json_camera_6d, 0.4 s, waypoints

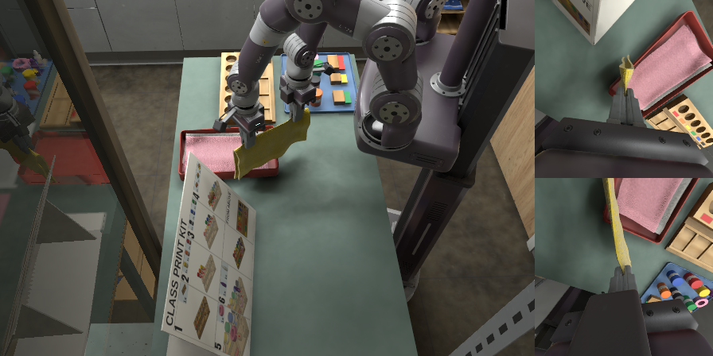R 79 -174 1295, 0 59 80, -60 -64 48, 4. L -51 -97 1240, 1 59 81, -60 -64 48, 4. Base. Camera 1120, 0 -58 -81
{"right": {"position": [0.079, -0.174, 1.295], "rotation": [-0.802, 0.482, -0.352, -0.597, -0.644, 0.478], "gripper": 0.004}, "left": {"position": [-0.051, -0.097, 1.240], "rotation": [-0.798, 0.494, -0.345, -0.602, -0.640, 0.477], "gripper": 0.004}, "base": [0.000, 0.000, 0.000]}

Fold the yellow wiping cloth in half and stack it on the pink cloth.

{"right": {"position": [0.079, -0.174, 1.295], "rotation": [-0.804, 0.481, -0.351, -0.595, -0.646, 0.478], "gripper": 0.000}, "left": {"position": [-0.051, -0.097, 1.240], "rotation": [-0.800, 0.492, -0.345, -0.600, -0.641, 0.477], "gripper": 0.000}, "base": [0.000, 0.000, 0.000]}
